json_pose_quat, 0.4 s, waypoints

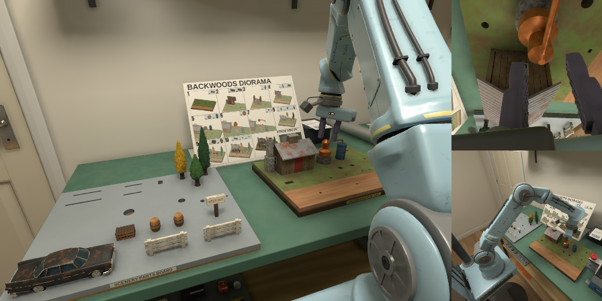R 551 -242 115, -5 13 -99, -92 -38 0, 31. Base. Camera -37 244 370, 88 -26 -39, -29 -96 -3
{"arm": {"position": [0.551, -0.242, 0.115], "rotation": [0.039, -0.829, 0.554, 0.059], "gripper": 0.031}, "base": [0.000, 0.000, 0.000]}

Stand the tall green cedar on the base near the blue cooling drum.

{"arm": {"position": [0.562, -0.189, 0.165], "rotation": [0.044, -0.802, 0.592, 0.062], "gripper": 0.042}}
